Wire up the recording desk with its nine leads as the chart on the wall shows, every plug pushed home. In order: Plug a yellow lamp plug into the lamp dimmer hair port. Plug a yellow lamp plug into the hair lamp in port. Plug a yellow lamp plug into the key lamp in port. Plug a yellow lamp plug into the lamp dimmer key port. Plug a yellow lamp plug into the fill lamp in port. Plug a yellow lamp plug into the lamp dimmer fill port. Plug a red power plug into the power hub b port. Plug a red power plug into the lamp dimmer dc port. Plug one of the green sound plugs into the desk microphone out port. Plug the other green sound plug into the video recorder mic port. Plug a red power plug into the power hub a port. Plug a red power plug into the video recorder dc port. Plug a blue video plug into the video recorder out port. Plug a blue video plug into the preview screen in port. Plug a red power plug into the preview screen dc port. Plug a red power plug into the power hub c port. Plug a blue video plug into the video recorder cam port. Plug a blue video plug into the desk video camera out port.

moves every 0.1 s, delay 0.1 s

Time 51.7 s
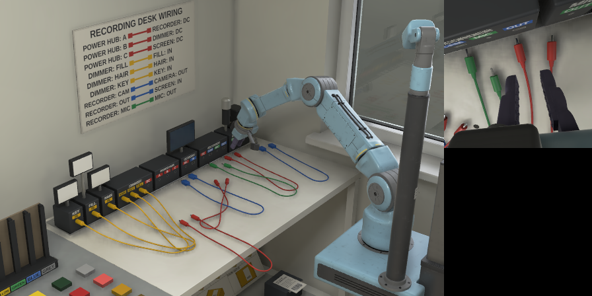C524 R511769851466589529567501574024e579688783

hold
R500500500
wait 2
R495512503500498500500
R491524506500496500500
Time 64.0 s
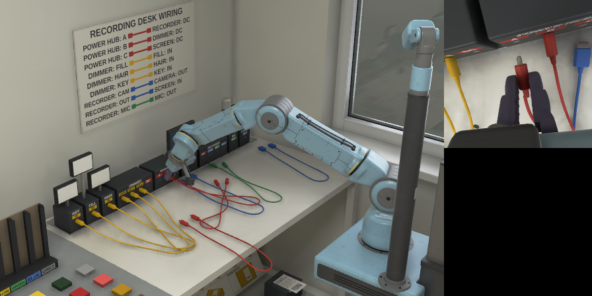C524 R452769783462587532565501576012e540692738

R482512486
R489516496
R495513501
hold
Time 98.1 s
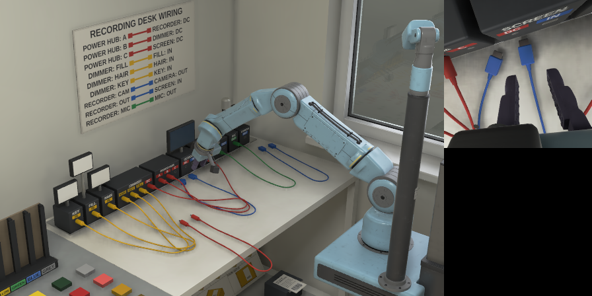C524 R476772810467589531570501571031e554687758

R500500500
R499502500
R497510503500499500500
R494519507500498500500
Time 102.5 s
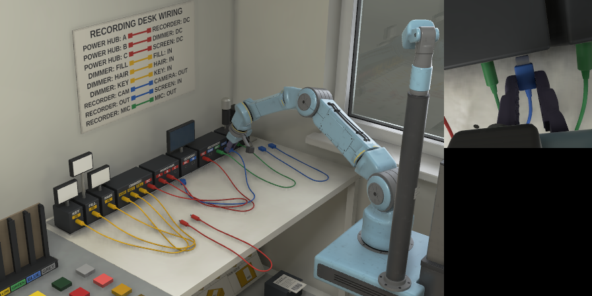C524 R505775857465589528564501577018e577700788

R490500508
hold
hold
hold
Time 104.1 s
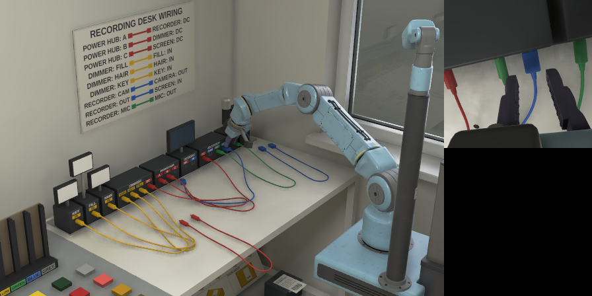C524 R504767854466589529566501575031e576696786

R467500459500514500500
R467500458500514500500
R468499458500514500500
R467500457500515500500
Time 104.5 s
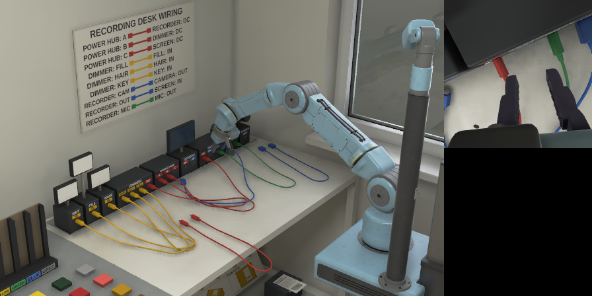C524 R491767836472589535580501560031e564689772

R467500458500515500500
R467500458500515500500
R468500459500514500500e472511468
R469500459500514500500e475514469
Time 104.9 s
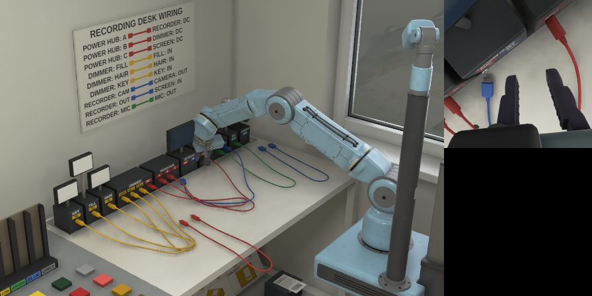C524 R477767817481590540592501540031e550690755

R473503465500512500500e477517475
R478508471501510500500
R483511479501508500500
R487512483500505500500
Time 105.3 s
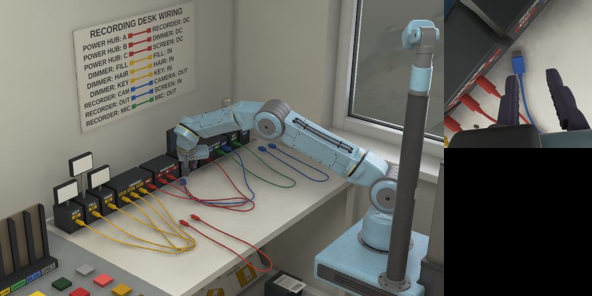C524 R467769803488589543597501524031e540696744

R493509490499503500500
hold
R500500501500500500500
hold
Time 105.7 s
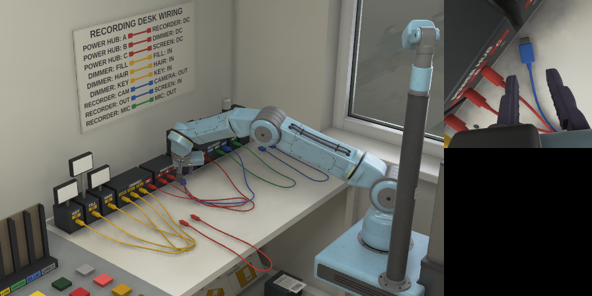C524 R464772799490590543598501520031e537701741

R500502501
R500510505
R499519510
R499522511
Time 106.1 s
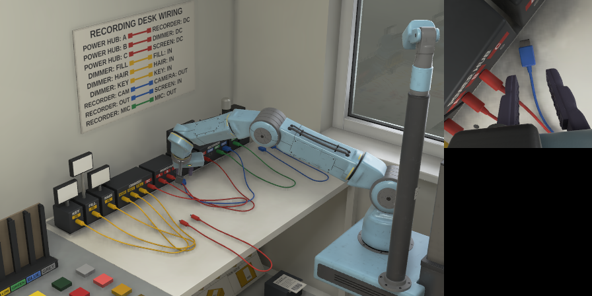C524 R464774801490590543598501520031e537702741

R499520509
R500515507
R501511506
R501506504
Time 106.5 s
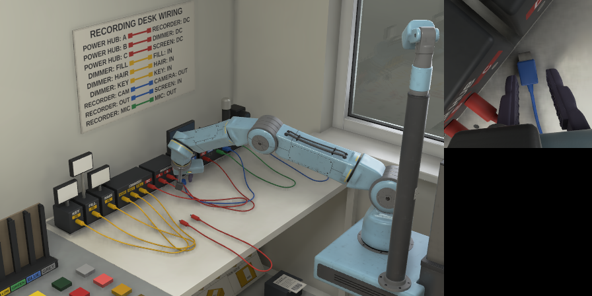C524 R463782805490590543598501520031e536710745

hold
hold
R500499500500499500469
hold
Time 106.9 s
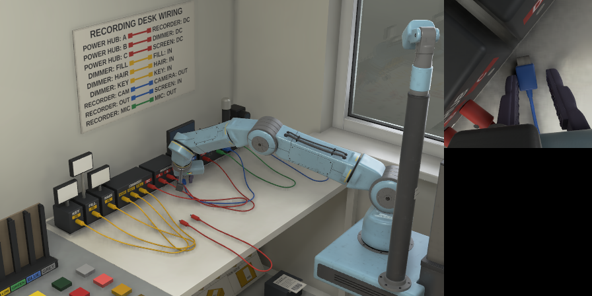C524 R464783806490590543598501520031e536711745

R500500500
hold
hold
hold
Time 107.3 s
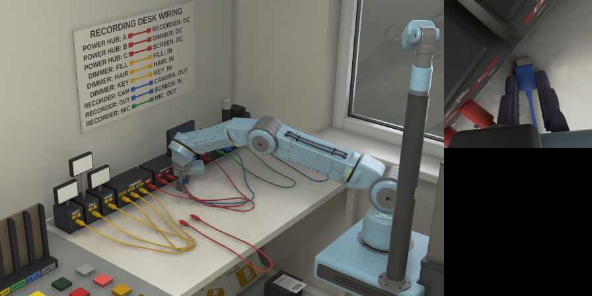C524 R464783806490590543598501521019e536711746

hold
hold
R506490500
R511481501500498500500
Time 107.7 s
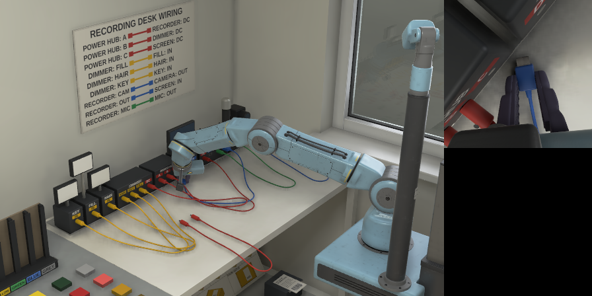C524 R464783806490590543598501521019e536711746

R512483505500491500500
R511493508500486500500
R512497511500483500500
R514496512500483500500
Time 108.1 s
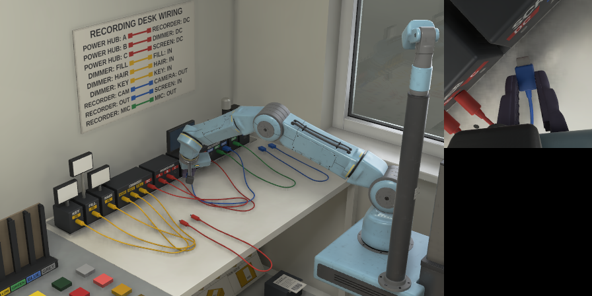C524 R469777808483589542594501535018e540700747

R515497513500483500500
R515498513500482500500
R515498513500483500500
R516497514500483500500
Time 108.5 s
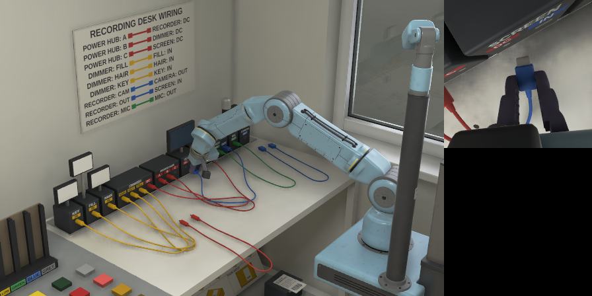C524 R475776814473589536581501559019e548693755

R514498511499483500500
R511498510499484500500
R505498510500490500500
R500499510500496501500
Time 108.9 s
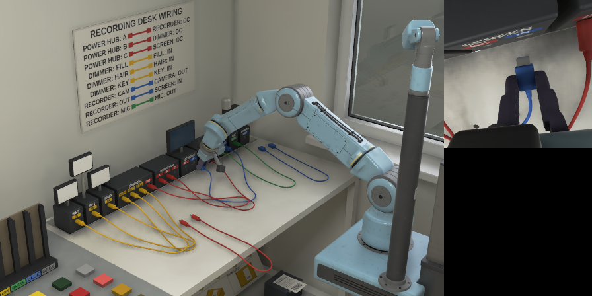C524 R480775819465589528565501576019e558690766

R498500505
R499500502500500500500
hold
hold
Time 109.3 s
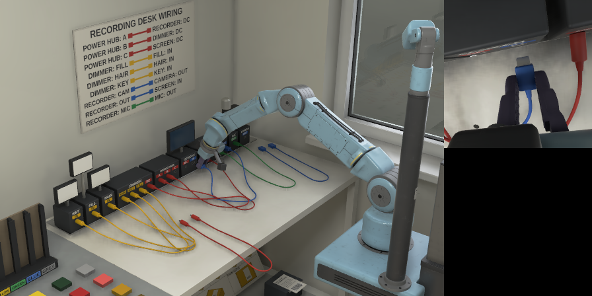C524 R480775821464589528563502577019e559691769

R497500503
R493499505500499499500
R492500505
R494500505
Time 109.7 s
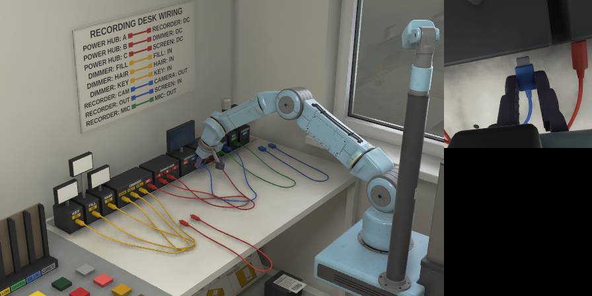C524 R478775822465589527563501578019e558693769

R493500506
R490500508
R491500507
hold
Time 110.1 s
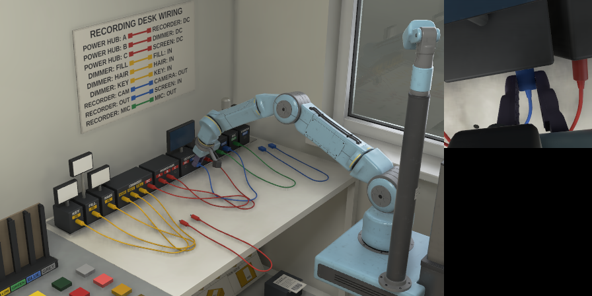C524 R475774824466590527563501578019e557697770

hold
R498501502
R499501500501499501510
R500500500501500501508
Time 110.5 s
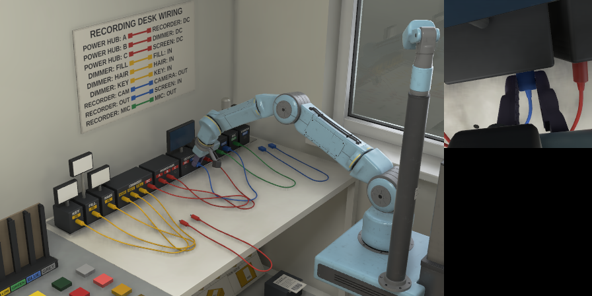C524 R475774824465590527563501578019e557698770

hold
R501500500500500500500
R500500500
R501497498
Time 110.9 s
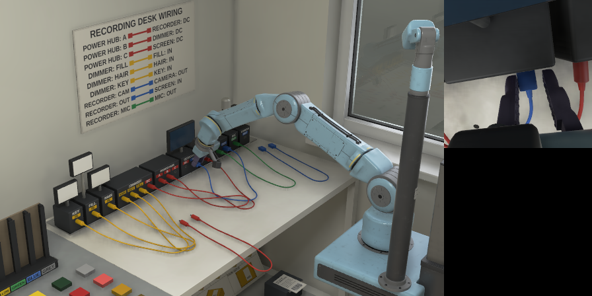C524 R475774824465589528563501578027e557697770

R502492495
R505484491500500500497
R507478485
R507483469500501500500
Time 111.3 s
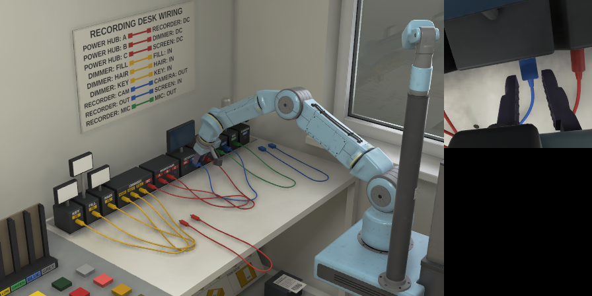C524 R477770821465589528563501578024e558693769

R503492454500502500500
R501498447500502500500
R502499446500503500500
R502500447500503500500
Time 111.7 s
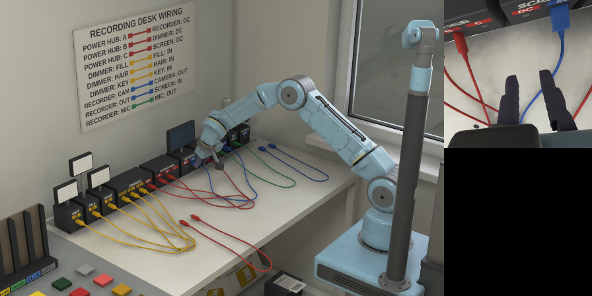C524 R479766801465589529565501576024e558680757

R501501447500502500500
R502500446500502500500
R502499447500503500500
R502500447e496488461
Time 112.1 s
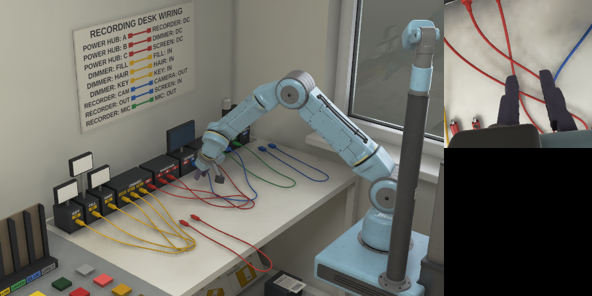C524 R480766778466589530568501573024e555671739

R502501447500502499500
R502500448500503500500
R501501446500503500500
R501504450500502500500
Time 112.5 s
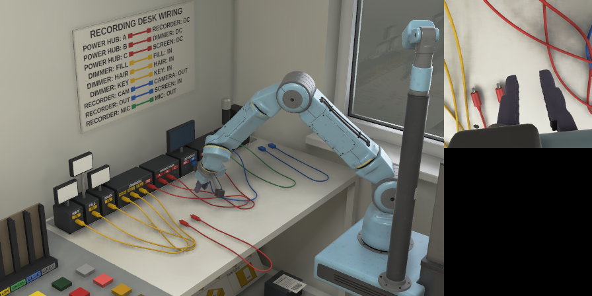C524 R481767755467589532571501570024e554666721

R501508457500502500500
R501512465
R501513476500501500500
R501509489
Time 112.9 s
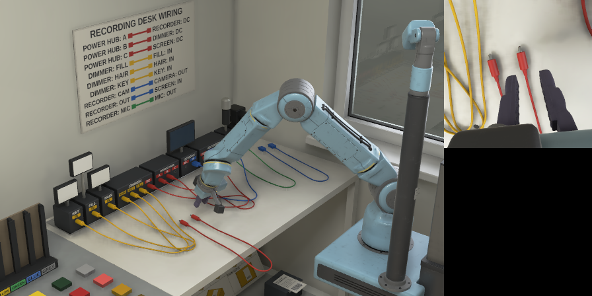C524 R482770738468589532573501569024e553667705

hold
hold
R500500500
R499502500
R497510504500499500500
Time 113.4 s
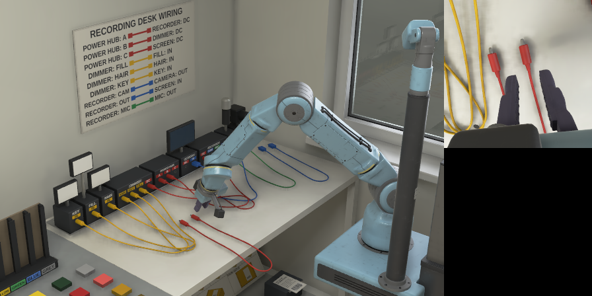C524 R482772736468589532573501568024e552668702

R495519508500497500500
R495522509500497499500
R496520508500498500500
R496515507
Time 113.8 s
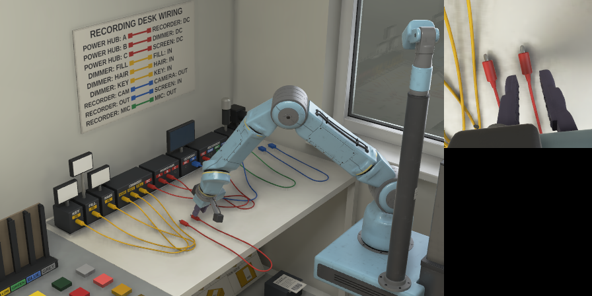C524 R481779739468589532571501571024e548672704

R497511506500499500500
hold
R500502500
hold
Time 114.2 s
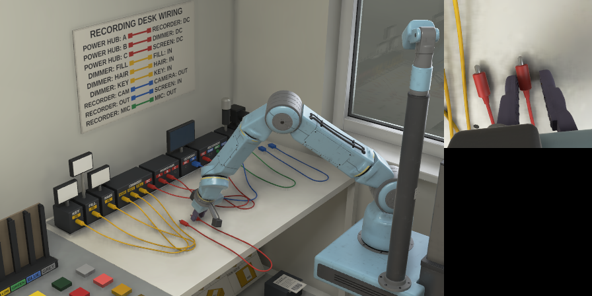C524 R479784741467589531570501572024e545676706

R500500500500500500476
hold
hold
hold
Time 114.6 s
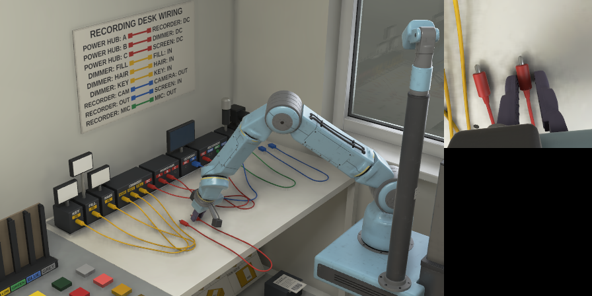C524 R479784741467589531570501572014e545676706

hold
hold
hold
hold
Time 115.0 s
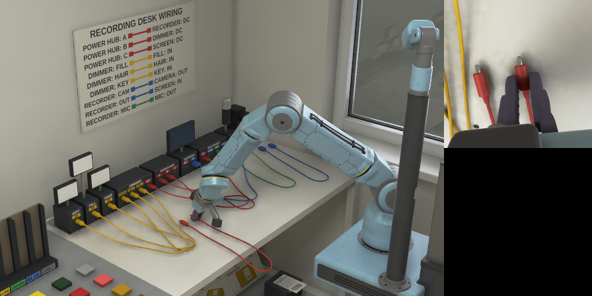C524 R479784741467589531570501572012e545676706

R500486500
R500472501
R500466509
R499471519
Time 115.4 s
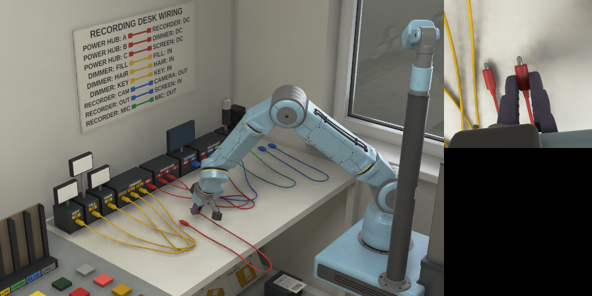C524 R479776741467589531570501572012e548672707

R499481535500499500500
R499493548500498500500
R498501554
R498501555500498500500
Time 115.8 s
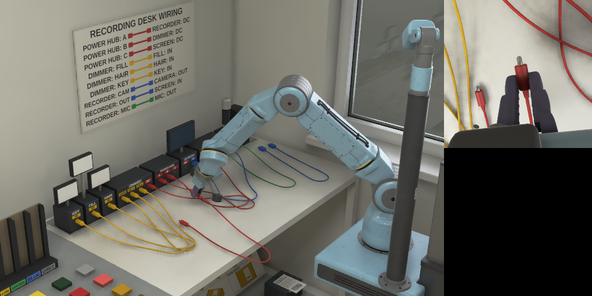C524 R479769758467589531568501573012e552669719

R498499553
R499500555500498500500
R498500554
R499500553500498501500
